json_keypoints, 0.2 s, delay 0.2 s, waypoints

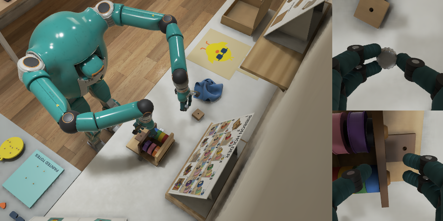R 551 -76 125, -4 -1 -100, -100 -7 4, 37, tips 0 -28 145, 12 26 147, -12 26 147. L 619 175 114, 20 7 -98, 31 -95 -1, 15, tips 0 18 145, 12 -16 145, -12 -14 145. Base. Camera 959 -486 1298, -30 42 -86, 80 61 2
{"right": {"points": [555.5, -74.4, 245.0, 579.0, -73.9, 123.9, 522.7, -78.0, 126.2], "thumb": [0.0, -27.9, 145.1], "index": [11.5, 25.8, 146.6], "middle": [-11.5, 25.8, 146.6]}, "left": {"points": [595.3, 165.7, 230.8, 624.7, 157.9, 113.4, 614.0, 191.4, 113.8], "thumb": [0.0, 17.6, 145.0], "index": [11.5, -15.5, 145.5], "middle": [-11.5, -13.8, 145.4]}, "base": [0.0, 0.0, 0.000]}

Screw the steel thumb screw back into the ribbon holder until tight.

{"right": {"points": [538.6, -154.8, 276.9, 562.6, -154.2, 155.9, 506.1, -158.3, 158.0], "thumb": [0.0, -27.6, 145.0], "index": [11.5, 26.1, 146.7], "middle": [-11.5, 26.1, 146.7]}, "left": {"points": [525.5, 96.7, 233.9, 552.3, 95.4, 116.4, 545.2, 115.4, 116.5], "thumb": [0.0, 4.6, 139.4], "index": [11.5, -3.9, 140.8], "middle": [-11.5, -5.7, 142.3]}, "base": [-0.2, 0.3, -0.001]}
